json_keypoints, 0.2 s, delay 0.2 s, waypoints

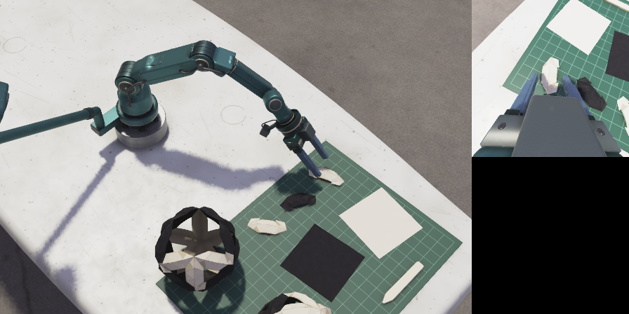R 471 218 768, 58 20 -79, 34 -94 1, 52. Camera 917 -587 2027, -40 43 -81, 73 68 0
{"arm": {"points": [401.7, 193.5, 862.8, 458.9, 251.6, 767.6, 483.4, 183.8, 768.2]}}

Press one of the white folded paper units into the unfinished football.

{"arm": {"points": [402.8, 194.4, 860.9, 460.1, 252.4, 765.8, 484.3, 184.4, 766.2]}}
